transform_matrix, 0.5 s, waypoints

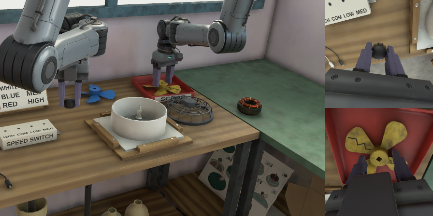R 451 -299 40, 0 0 -100, 14 -99 0, 56. L 199 198 153, 0 0 -100, -41 -91 0, 30. Base. Camera -850 676 696, 72 -55 -43, -56 -82 11
right matrix: 0.990 0.142 0.001 0.451 0.142 -0.990 0.001 -0.299 0.001 -0.001 -1.000 0.040; gripper: 0.056
left matrix: 0.914 -0.405 0.000 0.199 -0.405 -0.914 0.000 0.198 0.001 0.000 -1.000 0.153; gripper: 0.030
base: 0.000 0.000 0.000

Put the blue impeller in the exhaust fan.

right matrix: 0.987 0.163 -0.002 0.461 0.163 -0.987 -0.004 -0.244 -0.003 0.004 -1.000 0.092; gripper: 0.060
left gripper: 0.001
